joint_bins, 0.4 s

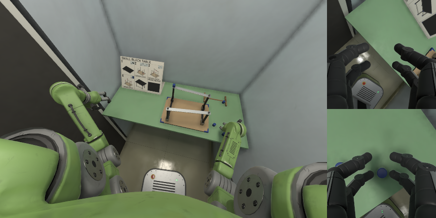R joints 27 -26 54 66 14 -75 126, 483 -432 63, 39 -32 -86, -65 -76 0, 29, tips 19 -23 146, 18 22 146, -18 22 146, -18 -23 145. L joints 40 -19 66 87 69 -137 152, 465 427 301, 50 5 -86, 58 -75 30, 42, tips 19 29 147, 18 -29 147, -18 -28 147, -18 29 147. Torso joints 796. Base. Camera 103 9 831, 56 7 -83, 12 -99 0

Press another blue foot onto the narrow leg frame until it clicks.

128 135 115 118 121 147 124 65 128 126 129 128 131 129 128 131 129 128 126 129 128 128 128 128 128 128 128 85 128 128 128 128 128 128 128 128 128 128 128 128 128 128 128 128
